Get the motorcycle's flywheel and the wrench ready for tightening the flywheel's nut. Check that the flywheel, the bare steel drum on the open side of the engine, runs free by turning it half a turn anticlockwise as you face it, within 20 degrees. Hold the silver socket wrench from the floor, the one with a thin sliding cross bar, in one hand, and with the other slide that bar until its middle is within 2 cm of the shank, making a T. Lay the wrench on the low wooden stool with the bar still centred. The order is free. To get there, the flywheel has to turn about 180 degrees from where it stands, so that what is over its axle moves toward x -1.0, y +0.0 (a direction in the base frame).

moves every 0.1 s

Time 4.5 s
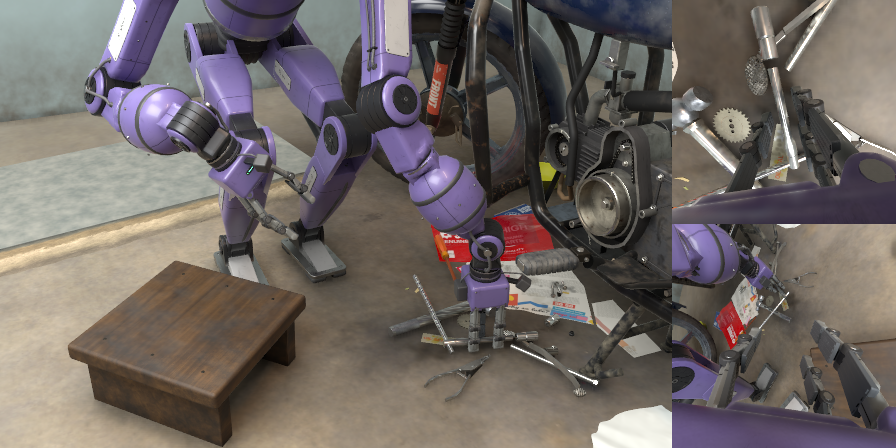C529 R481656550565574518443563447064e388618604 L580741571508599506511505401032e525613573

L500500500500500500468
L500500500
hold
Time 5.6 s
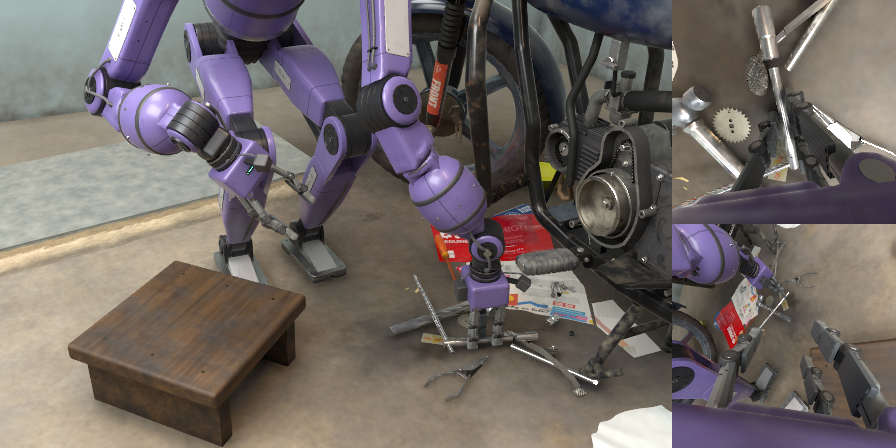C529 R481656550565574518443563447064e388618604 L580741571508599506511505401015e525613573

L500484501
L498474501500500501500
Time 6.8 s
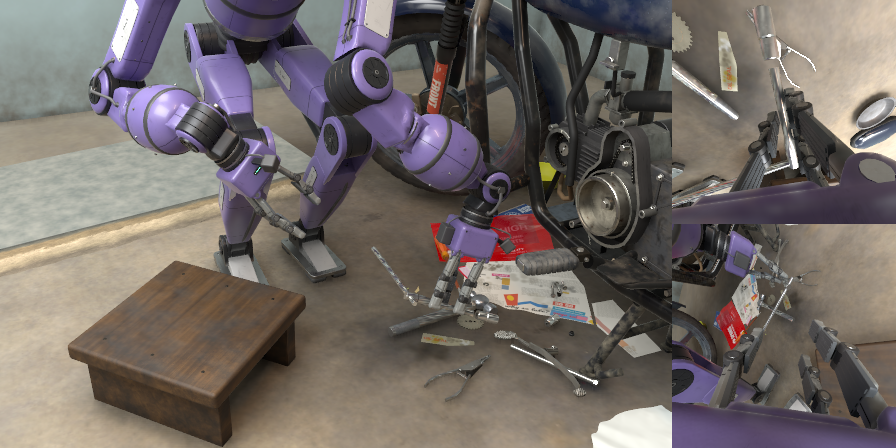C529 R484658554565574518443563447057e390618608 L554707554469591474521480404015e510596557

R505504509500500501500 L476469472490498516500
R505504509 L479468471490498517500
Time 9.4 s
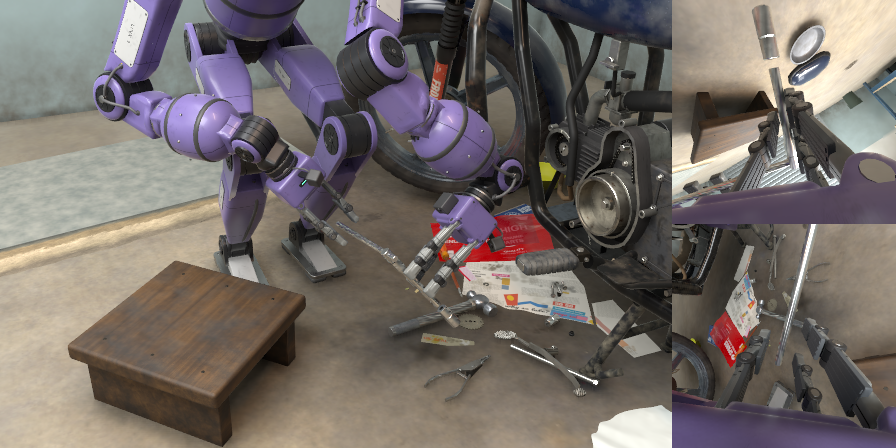C529 R504673569564576510435561455040e393620608 L539679531438559448538464415015e515587549

R507509501
R504505501
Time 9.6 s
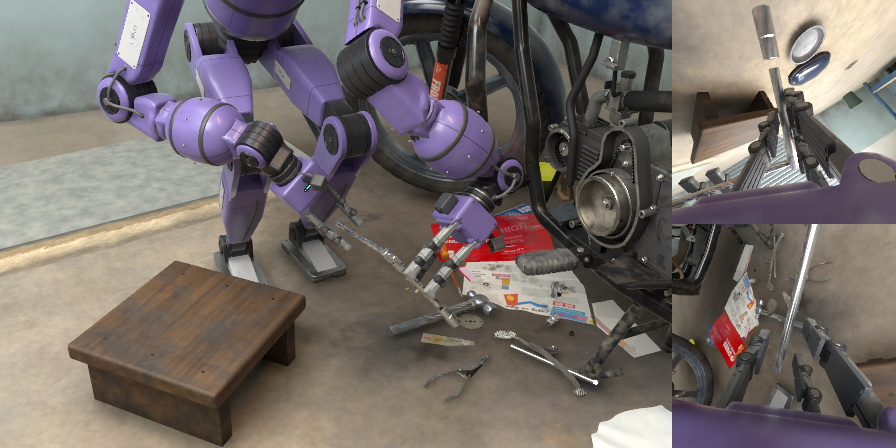C529 R505675569564576510435561455040e395621608 L539679531438559448538464415015e515587549

hold
hold
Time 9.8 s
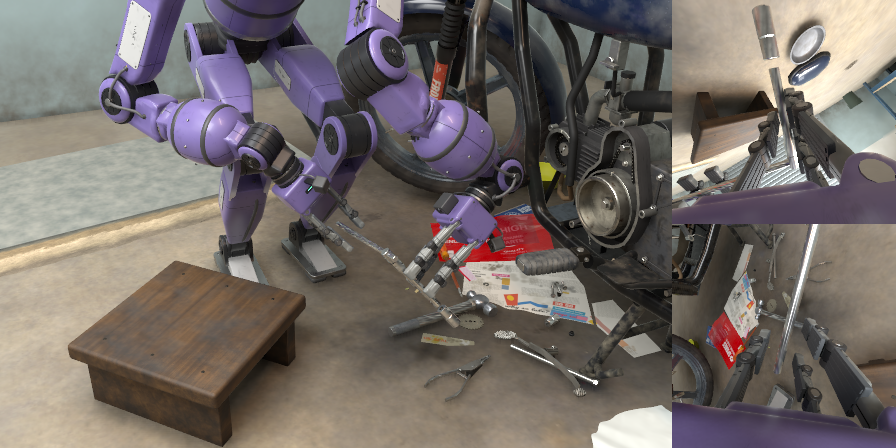C529 R506676569564576510435561455040e395621608 L539679531438559448538464415015e515587549

R500499500500500500460
hold
R500500500
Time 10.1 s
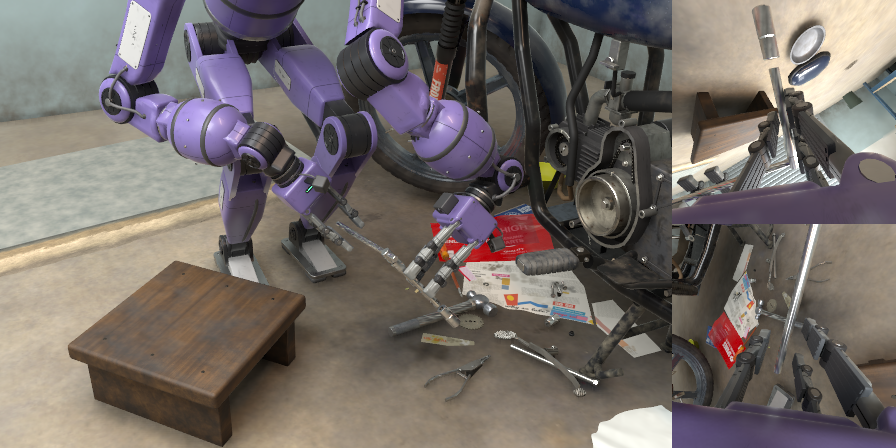C529 R506675569564576510435561455040e395621608 L539679531438559448538464415015e515587549

hold
hold
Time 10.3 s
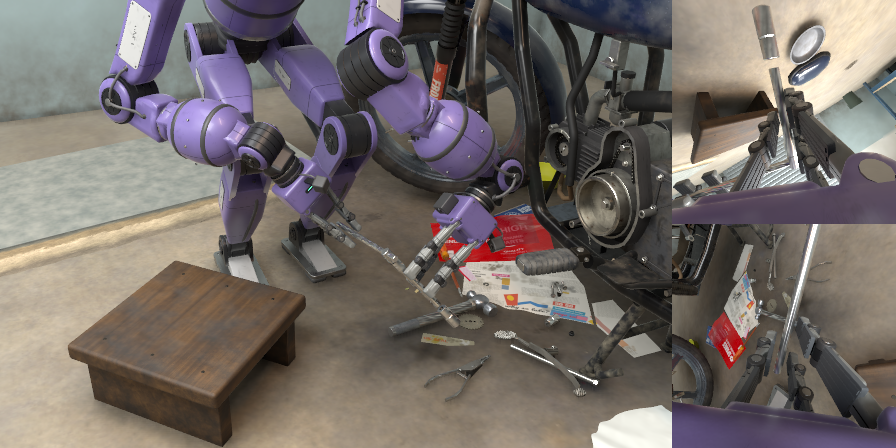C529 R506676569564576510435561455014e395621608 L539679531438559448538464415015e515587549

hold
hold
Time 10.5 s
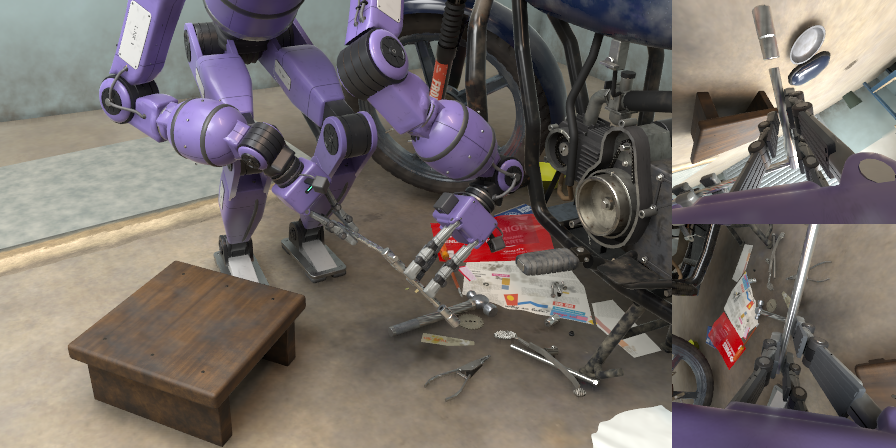C529 R505676569564576510435561455009e395621608 L539679531438559448538464415015e516587549

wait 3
R502498496
R505497490
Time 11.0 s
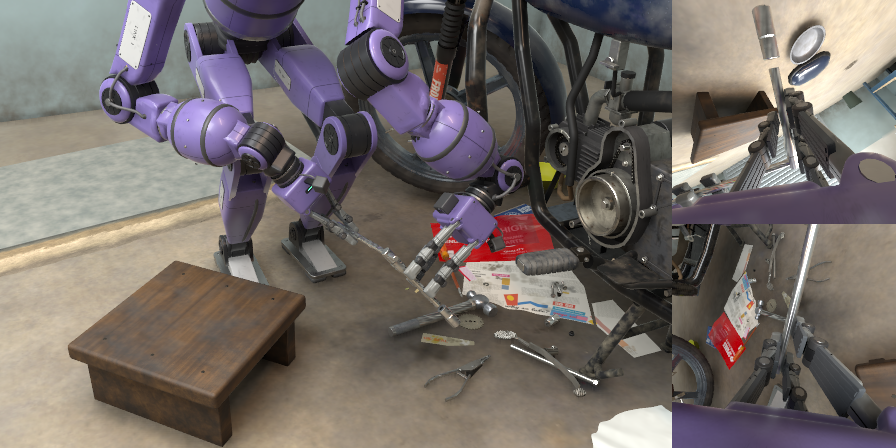C529 R506676569564576510435561455009e395621608 L539679531438559448539465415015e516587549

R508496483499500500500
R511494477
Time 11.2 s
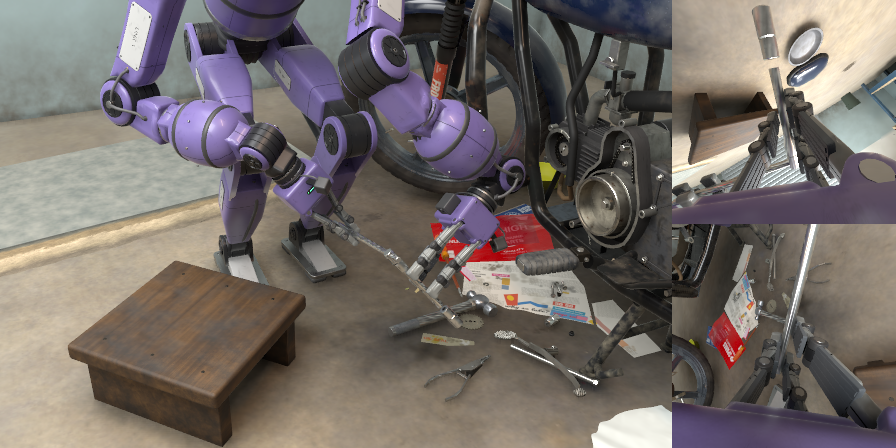C529 R507675567563577511435561455009e397622606 L540678530439559447539465415015e516586549

R513493473 L496500505
R513493473
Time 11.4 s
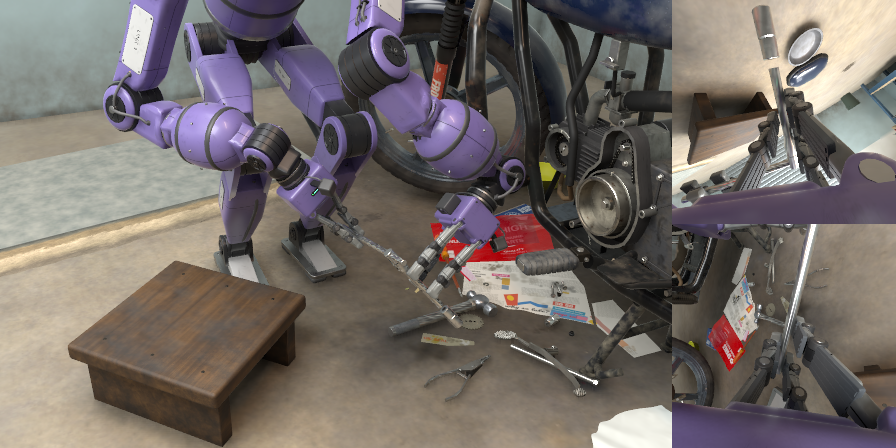C529 R509674562563577511434560455009e399623601 L540678530439559447540465415015e516586549

R512493473
R513493472
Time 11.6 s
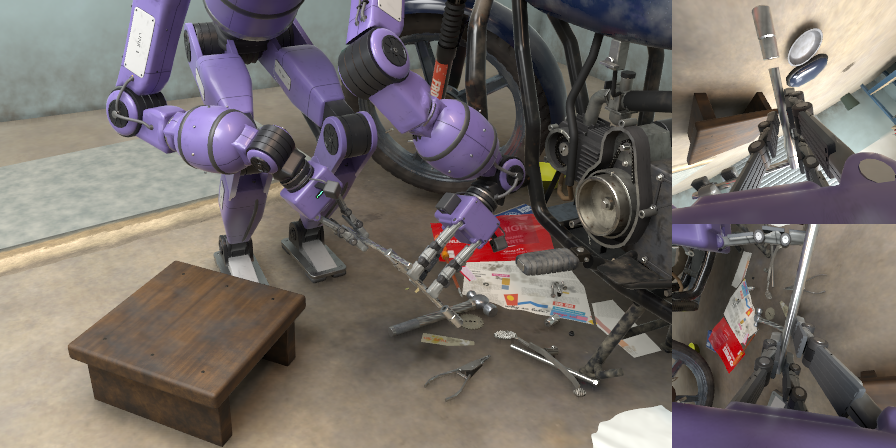C529 R511673558563577512434560455009e402625597 L540678530439559447540465415015e516586549

R513493472
R512493473
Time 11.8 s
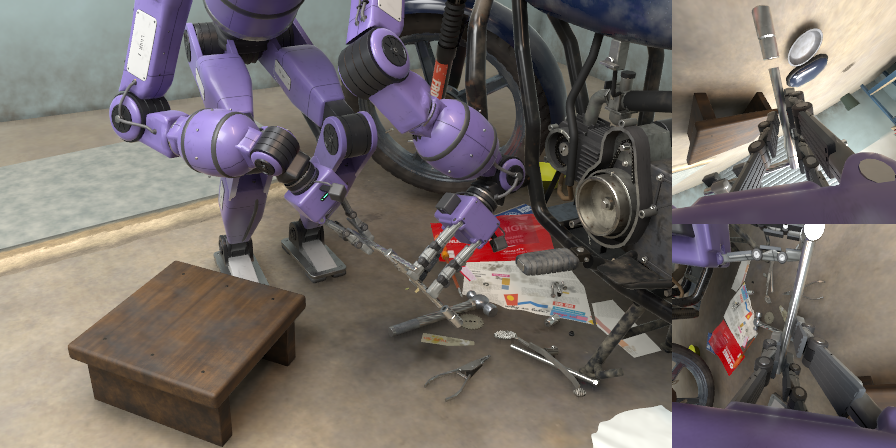C529 R513672553563577512434560455009e404626593 L540678530439559447540465415015e516586549

R511494477
R509495482
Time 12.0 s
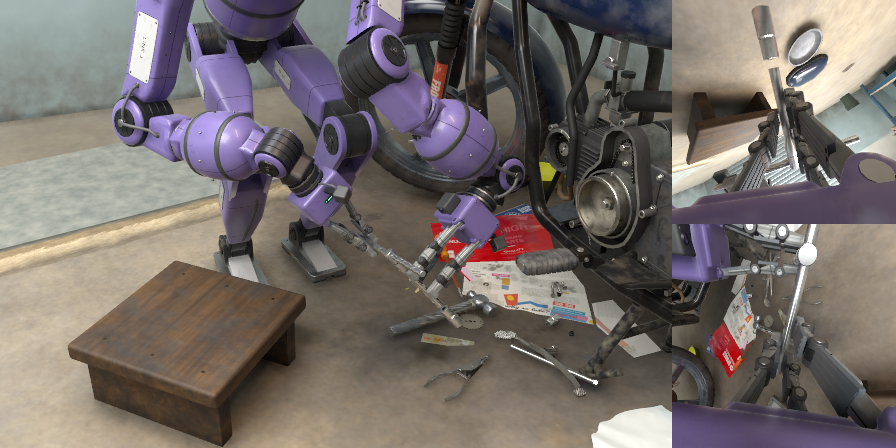C529 R515671549563577512434560455009e406626589 L540678530439559447540465415015e516586549

R506496488
hold
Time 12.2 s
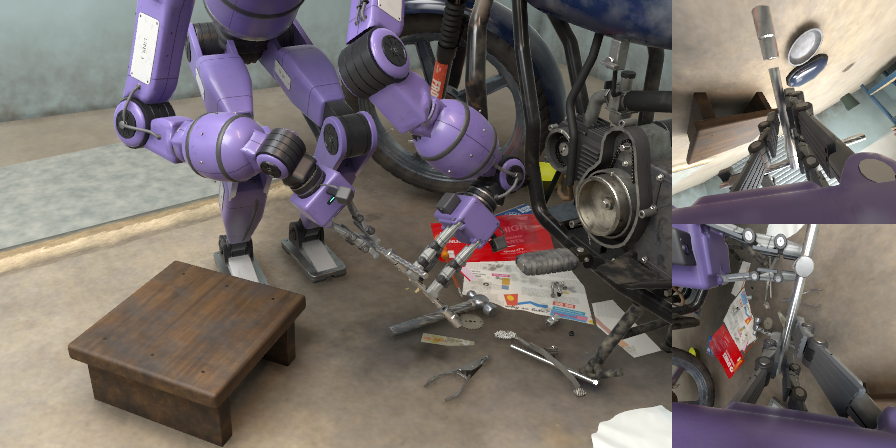C529 R515670548563577512434560455009e407627588 L540678530439559447540465415015e516586549

hold
L496502505500502500538
hold
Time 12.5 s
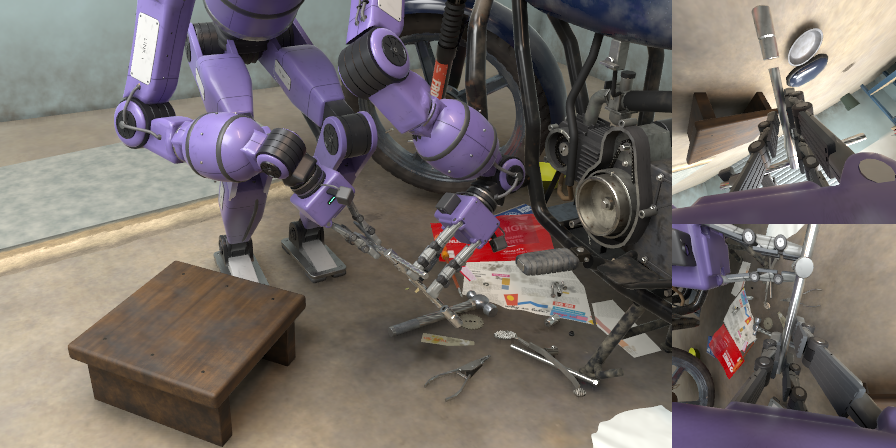C529 R516670548563577512434560455009e407627588 L540678530439559447540465415015e516586549

L496501505
R503497493
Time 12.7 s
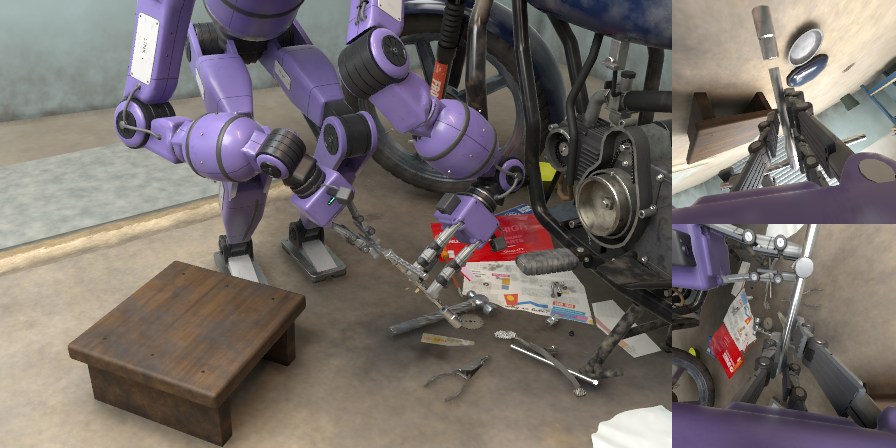C529 R516670548563577512434560455010e407627588 L540679530439559447540465415019e516586549

hold
hold
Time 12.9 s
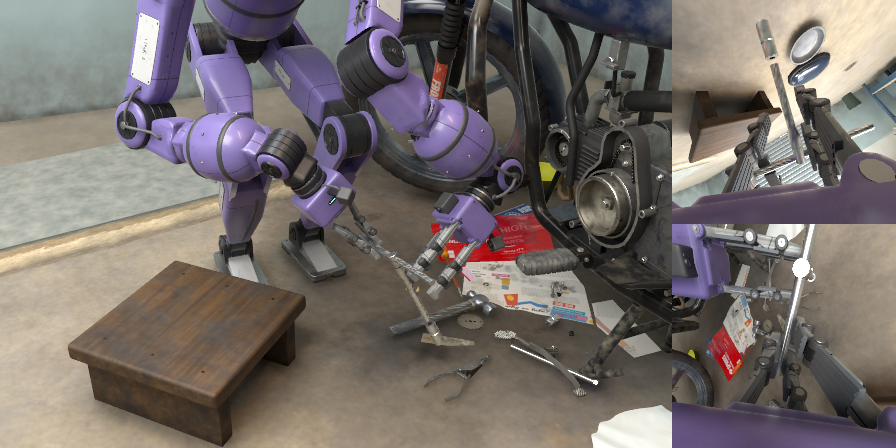C529 R516670546563577511434560455010e408627587 L539679531438559448539465415050e515586549

hold
hold
